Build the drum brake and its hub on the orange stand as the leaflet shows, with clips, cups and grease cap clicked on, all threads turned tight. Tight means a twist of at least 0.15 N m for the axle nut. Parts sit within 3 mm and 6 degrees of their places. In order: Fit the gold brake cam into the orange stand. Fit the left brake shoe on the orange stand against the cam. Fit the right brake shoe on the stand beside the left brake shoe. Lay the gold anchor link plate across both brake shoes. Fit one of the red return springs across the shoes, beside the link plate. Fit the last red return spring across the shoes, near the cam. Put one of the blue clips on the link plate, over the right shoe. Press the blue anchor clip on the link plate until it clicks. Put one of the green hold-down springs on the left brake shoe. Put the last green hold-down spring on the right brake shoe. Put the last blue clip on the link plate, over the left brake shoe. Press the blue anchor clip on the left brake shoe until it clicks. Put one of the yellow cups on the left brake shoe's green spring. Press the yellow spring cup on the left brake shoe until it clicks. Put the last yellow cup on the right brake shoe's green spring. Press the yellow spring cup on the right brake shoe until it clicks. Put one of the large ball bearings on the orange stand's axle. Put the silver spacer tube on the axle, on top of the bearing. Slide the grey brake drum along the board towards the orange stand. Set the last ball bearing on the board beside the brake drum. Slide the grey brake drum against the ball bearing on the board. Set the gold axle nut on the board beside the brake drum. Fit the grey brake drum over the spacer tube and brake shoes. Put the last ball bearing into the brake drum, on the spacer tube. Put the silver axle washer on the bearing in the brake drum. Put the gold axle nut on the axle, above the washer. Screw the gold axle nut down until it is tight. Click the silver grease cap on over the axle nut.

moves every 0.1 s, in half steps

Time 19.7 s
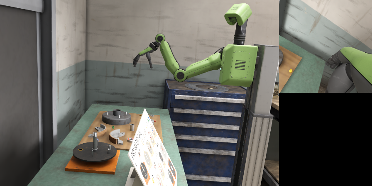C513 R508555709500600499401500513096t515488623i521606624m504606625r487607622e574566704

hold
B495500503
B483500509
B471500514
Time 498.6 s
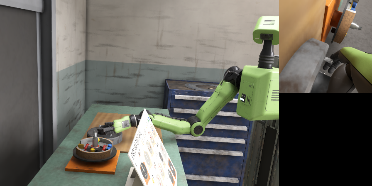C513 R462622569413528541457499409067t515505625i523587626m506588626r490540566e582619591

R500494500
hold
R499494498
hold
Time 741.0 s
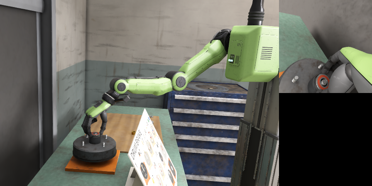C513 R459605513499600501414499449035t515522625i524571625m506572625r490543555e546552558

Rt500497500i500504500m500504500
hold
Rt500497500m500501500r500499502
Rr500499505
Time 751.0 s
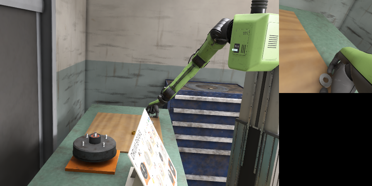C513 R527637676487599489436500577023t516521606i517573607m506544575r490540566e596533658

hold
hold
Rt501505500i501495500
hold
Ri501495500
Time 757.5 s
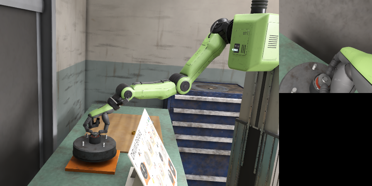C513 R459608514493597478402489484013t517528606i518566609m506545563r490543556e551556563

R500510500
hold
hold
Rt500503499i501493497
Rt500502499i501494497
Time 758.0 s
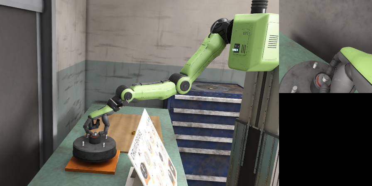C513 R459609514493597478402489484013t517528606i518566609m506545563r490543556e551556563

Rt500501500i500498499
Rt500499500i500501500
Rt500498500i500502500
Rt500496500i500504500
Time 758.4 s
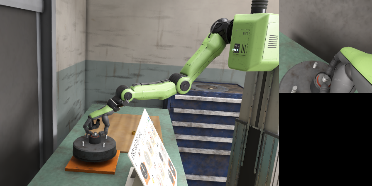C513 R459609514493597478402489484013t517528605i518567609m506545563r490543556e551556563

Rt499495501i499504500
hold
Rt499496501
R500500500i500501500
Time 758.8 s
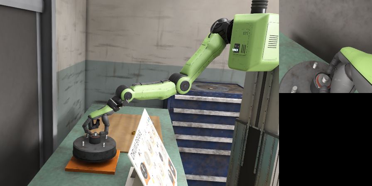C513 R459609514493597478402489484019t517523606i517571609m506545563r490543556e551556563

R500482500
R500462500
R498448501t500501500i500500499m500499504r500499504
R500450500m500498507r500498506
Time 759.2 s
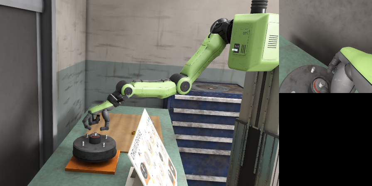C513 R459602514493597478402489484021t516522606i517571609m506544564r490542557e552556563

R499468498500500500500m500498507r500498507
R499488498t500501500m500500506r500499505
Ri500499499m500501504r500500504
R500500500m500501503
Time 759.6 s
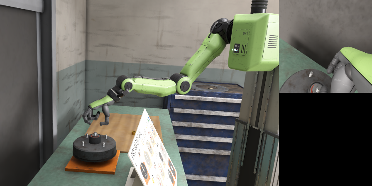C513 R459598514493597478402489484019t517523606i517571608m506543572r490540564e551556563

hold
Rt501499503i499503505
Rt501490512i498513514
Rt501478517i498526516
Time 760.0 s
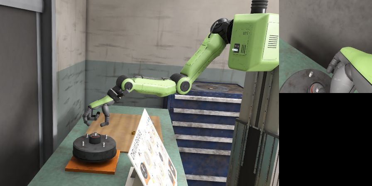C513 R459598514493597478402489484030t518517615i515580619m506544574r490541565e552556563

Rt501470513i500528510r500500501
Rt500476505i501516503
Rt498488499i501508499
Rt497495498
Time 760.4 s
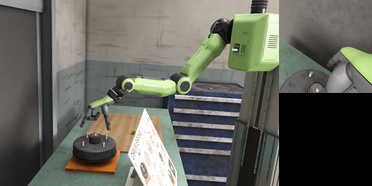C513 R459598514493597478402489484070t517489623i515604624m506544574r490541566e552556563

Rt498498499
Rt499499500
Rt499500500
hold
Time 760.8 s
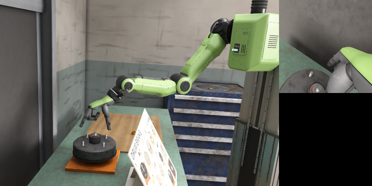C513 R459598514493597478402489484071t515488623i515606624m506544574r490541566e552556563

hold
R508514536501508497500t500510502i499489502
R514528574502516495500t501517502i500483502
R522536599504518494500i500485501
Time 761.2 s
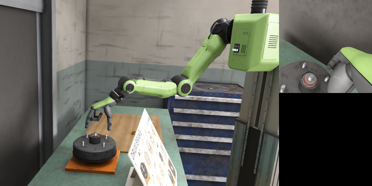C513 R460601522493598479401491490057t515497625i515595626m506544574r490541566e554559568

R527536607506520493500t500510500i500489500
R533536612508520493500t500509500i500489500
R537530610509520494500t500510500i500489500
R543526610509520494500t500510500i500489500
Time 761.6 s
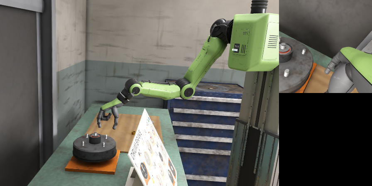C513 R468609548495599486400496506033t515513625i515578626m506544574r490541566e561566584

R548522610509518496500t500508500i500495500
R553518608510516498500t500508500i500494500
R558514604510516498500t500500499i500495499
R563512600512514497500t501505498i501489498m500500498r500500498
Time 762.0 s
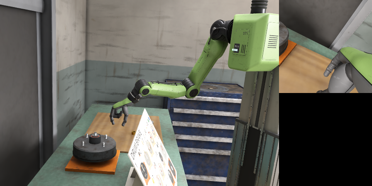C513 R481613572495600493402497519022t515520624i515570625m506544574r490541566e572568603

R570512597512512497500t500502499i500498499m500500501r500499500
R576516590512506497500t500508499i500495499m500500499r500500499
R575522582512500497500t499501501i499504501m500500501r500500501
R559536556508494499500t500501500i500499500
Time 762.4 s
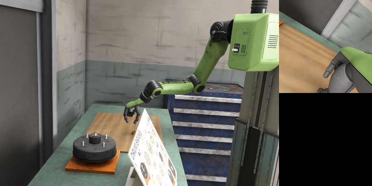C513 R497617591497600502402496521016t515524624i515568625m506543573r490540566e585565622

R536544531504490499500t500498501i500504501
R518530512
R505510502
hold
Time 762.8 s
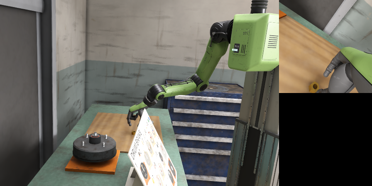C513 R500622594497600503402496517019t515523625i516570625m506544574r490540566e589564627

hold
R499526496499496498500
R498550494499494496500
R498548494
